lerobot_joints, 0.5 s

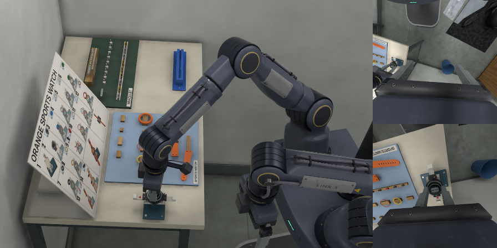R joints -15 49 2 74 -23 64 50, 559 -88 82, 0 0 -100, 38 92 0, 32. L joints -20 8 0 86 -19 93 19, 400 198 321, 0 0 -100, 0 100 0, 110. Torso joints 540. Base. Camera 762 767 1384, -21 -63 -75, -97 25 6
{"right_j1.pos": -14.6, "right_j2.pos": 49.0, "right_j3.pos": 1.9, "right_j4.pos": 74.3, "right_j5.pos": -23.3, "right_j6.pos": 64.3, "right_j7.pos": 49.9, "right_grip.pos": 29, "left_j1.pos": -19.7, "left_j2.pos": 7.8, "left_j3.pos": -0.5, "left_j4.pos": 86.3, "left_j5.pos": -18.8, "left_j6.pos": 92.6, "left_j7.pos": 19.5, "left_grip.pos": 100, "t1.pos": 540.2, "forward.pos": 0.0, "left.pos": 0.0, "turn_left.pos": 0.0}

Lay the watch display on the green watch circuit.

{"right_j1.pos": -14.5, "right_j2.pos": 49.3, "right_j3.pos": 1.8, "right_j4.pos": 74.6, "right_j5.pos": -23.3, "right_j6.pos": 63.8, "right_j7.pos": 50.0, "right_grip.pos": 28, "left_j1.pos": -19.7, "left_j2.pos": 7.8, "left_j3.pos": -0.5, "left_j4.pos": 86.3, "left_j5.pos": -18.8, "left_j6.pos": 92.6, "left_j7.pos": 19.5, "left_grip.pos": 100, "t1.pos": 540.2, "forward.pos": 0.0, "left.pos": 0.0, "turn_left.pos": 0.0}
